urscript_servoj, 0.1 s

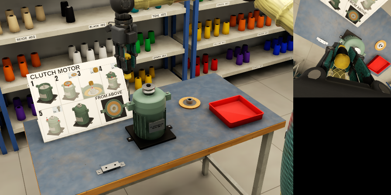R joints 114 17 75 81 114 87 69, 803 67 361, 0 0 -100, -14 -99 0, 31. Torso joints 622. Base. Camera -16 837 882, 59 -63 -52, -74 -67 -3
servoj([1.9839, 0.2891, 1.3175, 1.4135, 1.9823, 1.5121, 1.2027])
rq_move(184)
set_torso([0.622])
set_base([0.000, 0.000, 0.0000])

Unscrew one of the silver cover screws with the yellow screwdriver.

servoj([2.0132, 0.2872, 1.2739, 1.4220, 2.0152, 1.4823, 1.6549])
rq_move(255)
set_base([0.000, 0.000, -0.0003])
